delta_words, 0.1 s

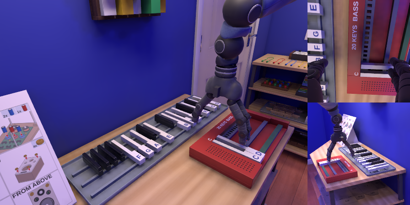R 206 365 567, 0 100 -1, 72 -1 -69, 152, tips 0 -90 176, 15 88 178, -15 88 178. Base. Camera 438, -1 43 90, 100 3 0

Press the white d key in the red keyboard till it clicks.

R left 3 down 10 away 4 tipaway 1 tipleft 1t500500500i500500500m500500500 B500500500
